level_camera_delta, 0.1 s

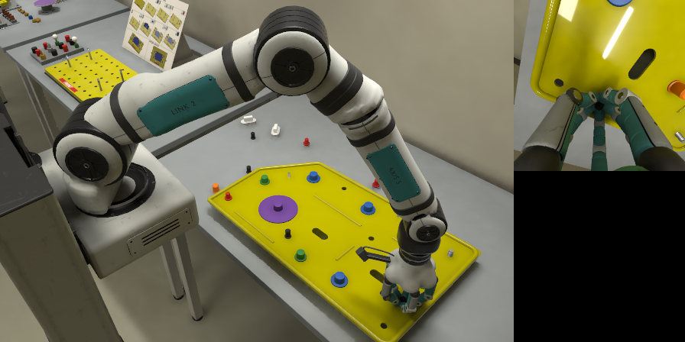R 268 868 588, 0 100 0, 96 0 28, 8, tips 0 -12 146, 11 -5 145, 7 9 145, -7 10 145, -11 -4 145. Base. Camera 885, -4 64 77, 100 6 0

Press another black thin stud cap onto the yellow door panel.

R500501500500500500501t500499500i501500500m500501500r499500500l499500500 B500500500
